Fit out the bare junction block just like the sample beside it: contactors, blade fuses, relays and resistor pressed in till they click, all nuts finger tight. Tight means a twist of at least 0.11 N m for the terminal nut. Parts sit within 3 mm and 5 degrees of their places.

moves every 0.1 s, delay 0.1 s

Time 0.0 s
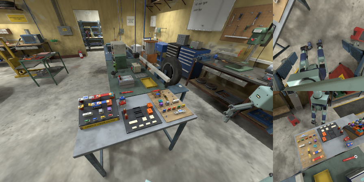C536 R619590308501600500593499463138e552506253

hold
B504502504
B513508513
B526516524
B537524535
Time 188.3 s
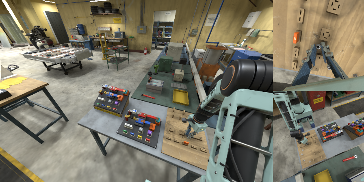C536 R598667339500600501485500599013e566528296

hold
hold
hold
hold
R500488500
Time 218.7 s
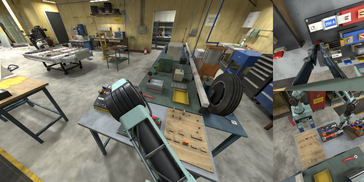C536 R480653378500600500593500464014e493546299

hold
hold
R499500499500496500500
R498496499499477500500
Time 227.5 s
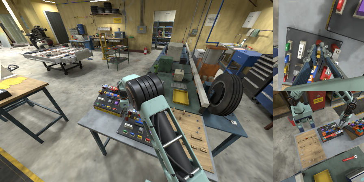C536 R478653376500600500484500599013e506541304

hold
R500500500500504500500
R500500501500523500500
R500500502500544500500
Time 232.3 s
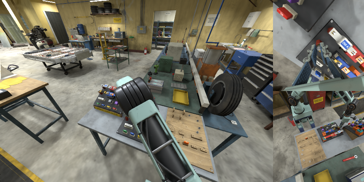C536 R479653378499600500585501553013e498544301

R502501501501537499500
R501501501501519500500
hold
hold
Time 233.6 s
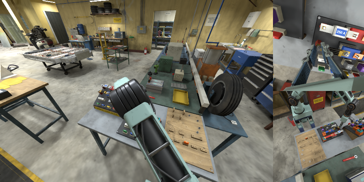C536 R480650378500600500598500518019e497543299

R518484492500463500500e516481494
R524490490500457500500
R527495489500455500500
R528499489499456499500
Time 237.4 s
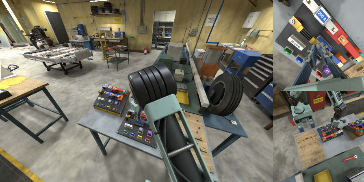C536 R503653366500600500582500557013e509531295

hold
R501500500500502500500
hold
R501500500500501500510
R501500500500501500506
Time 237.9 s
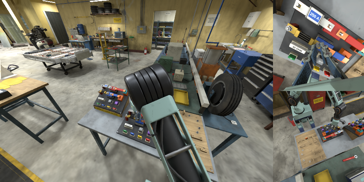C536 R503653366500600500590500544013e507532295

hold
hold
R499500500
hold
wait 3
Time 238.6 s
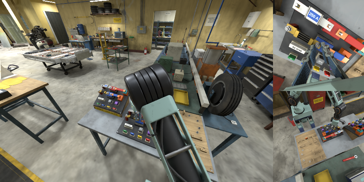C536 R503653366500600500590500543019e507532295

R499500500
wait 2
R500489500500499500500
R504478499500497500510
R522477497500492500500
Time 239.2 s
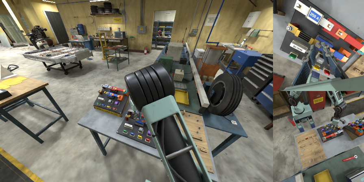C536 R503650366500600500590500544020e507531294

R540484493500487500500e520485493
R550491492500485500500
R551497492500484500500
R553500492499484500500
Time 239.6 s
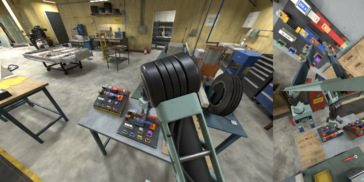C536 R521644363500600501580500560029e515525291

R553500492499484499500
R553500491500484499500
R552500490500485500500e523496500
R552500491500485500500
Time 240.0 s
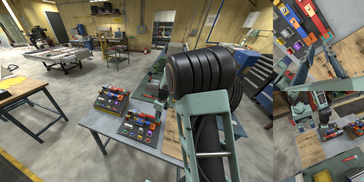C536 R544644360500600500563500578029e528521291

R552500492500484499500
R553500492500484499500
R552500491500484500500
R552500491500484500500
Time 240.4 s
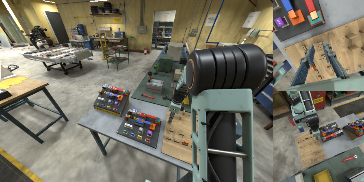C536 R567644356500600500543500590029e538520291

R553499492500484499500e523503503
R552500492500485499500e522504504
R551501491500485500500e525505504
R552502491500484500500
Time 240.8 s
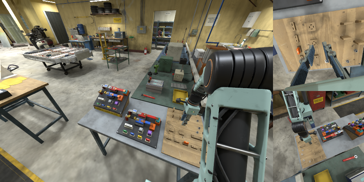C536 R592644352500600500517500599029e553522293

R552504491500484499500
R550511492500485499500
R546520493500485500500
R535530494500485500500
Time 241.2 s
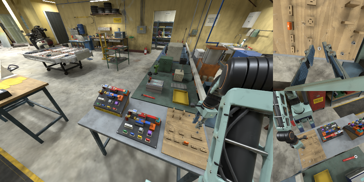C536 R612647348500600500496500600029e563526295

R522535496501486499500
R510529498501490499500e511514510
R503519499500494499500e504509507
R500509501e502504503
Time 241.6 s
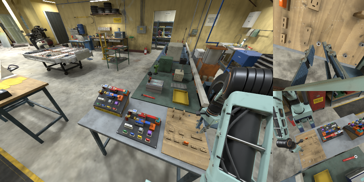C536 R620660347500600500478500598029e573533299

R500503500e500501500
Re499500500
hold
R500501500
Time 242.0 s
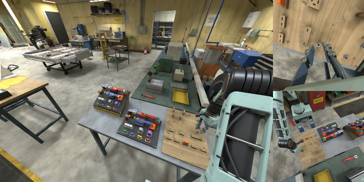C536 R620662347500600500477500597029e573534300

R500506500501501500500
R500512500
R500513500500501500500
R500511501
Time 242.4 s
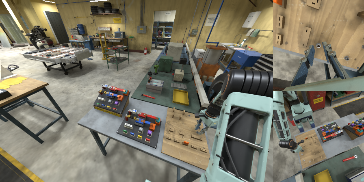C536 R620665347500600500478500598029e574535301

R500506501
R500503499
hold
hold
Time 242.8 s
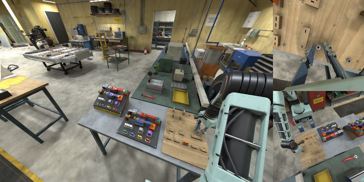C536 R620668347500600500479500598029e575537302

hold
R500500500500500500471
hold
hold
hold
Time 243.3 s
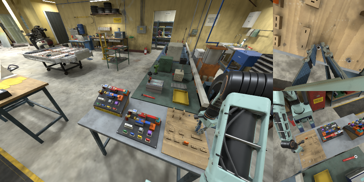C536 R620668347500600500479500598013e575537302

hold
hold
hold
hold
R496489501500499500500
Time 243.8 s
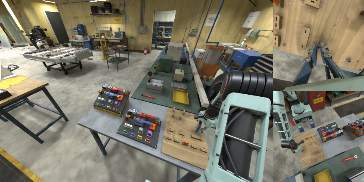C536 R620668347500600500479500598012e575537302

R489480502500497500500
R473479504500494500500
R457484507499492500500
R448488509499491500500e470485497
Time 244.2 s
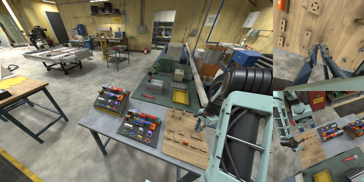C536 R615661348500600501474499597012e571532299

R445491509500490500500e470487497
R447492508500490501500e474489495
R447492508500490501500
R447492508499491501500
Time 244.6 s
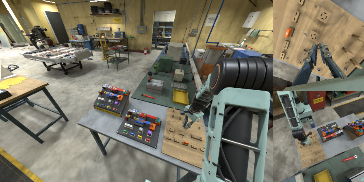C536 R589656352501600501459500591012e555525296

R446492508499491500500
R446492509500490500500
R447493508500490501500
R447493508500490501500
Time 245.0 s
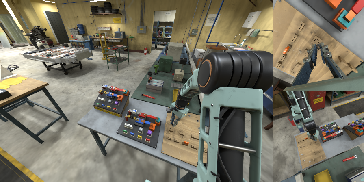C536 R568653355501600500447500585012e548523294

R448492509500491500500e478498498
R447492509500491501500e477499499
R447493508500490501500
R446493508500490501500
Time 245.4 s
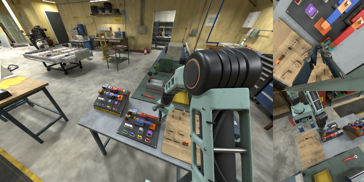C536 R545650359501600501436500577012e539522293

R447492508500491500500
R450494508500491500500
R456497507500492501500
R468502505500494501500
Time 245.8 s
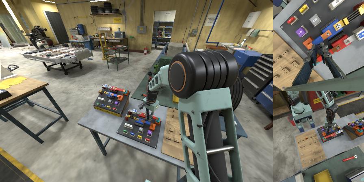C536 R522647362501600500425500567012e531523294

R481506503500496501500
R492506502
R498504501
R500502500
